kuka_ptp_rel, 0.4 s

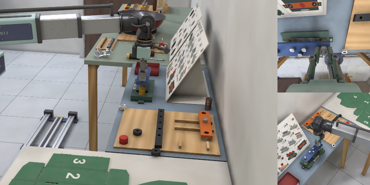R joints -16 93 128 128 0 -93 16, 740 193 908, 0 0 -100, -1 -100 0, 24. Torso joints 609. Camera 813 -1337 1487, -5 92 -39, 100 7 4

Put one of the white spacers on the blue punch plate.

PTP_REL {A1 0.00, A2 -0.10, A3 0.0, A4 0.0, A5 0.00, A6 0.10, A7 0.00}
GRIP(34.2)
